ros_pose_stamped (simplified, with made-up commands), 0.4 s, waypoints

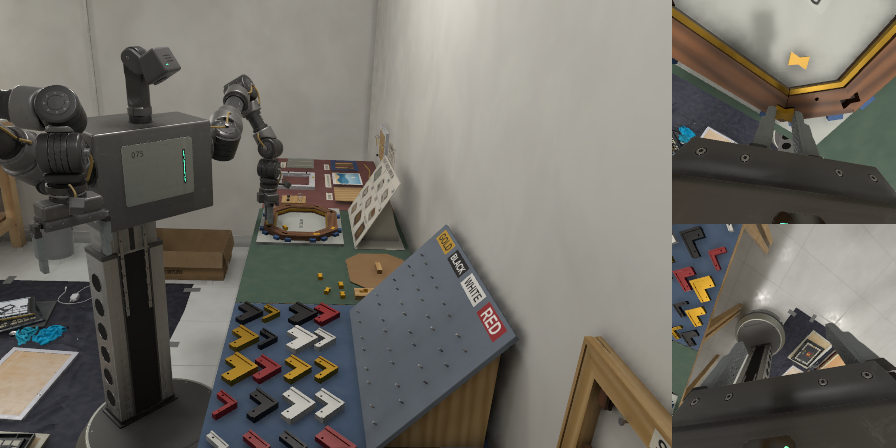R 449 -372 1172, 0 0 -100, 0 -100 0, 110. L -50 568 861, 0 0 -100, 92 -40 0, 23. Base. Camera 1445 -761 1643, -61 70 -37, 75 67 5
right_pose: {position: {x: 0.4488, y: -0.3724, z: 1.1721}, orientation: {x: 1.000, y: 0.000, z: -0.001, w: 0.001}}
right_gripper: {position: 0.1100}
left_pose: {position: {x: -0.0501, y: 0.5681, z: 0.8614}, orientation: {x: 0.836, y: 0.549, z: -0.001, w: 0.001}}
left_gripper: {position: 0.0232}
base: {forward: 0.0000, left: 0.0000, turn_left: 0.000}

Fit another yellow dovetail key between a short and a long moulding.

right_pose: {position: {x: 0.4495, y: -0.3737, z: 1.1715}, orientation: {x: 1.000, y: 0.000, z: -0.001, w: 0.001}}
left_pose: {position: {x: -0.0488, y: 0.5658, z: 0.8623}, orientation: {x: 0.836, y: 0.549, z: -0.001, w: 0.001}}
left_gripper: {position: 0.0193}
base: {forward: 0.0000, left: -0.0001, turn_left: 0.000}
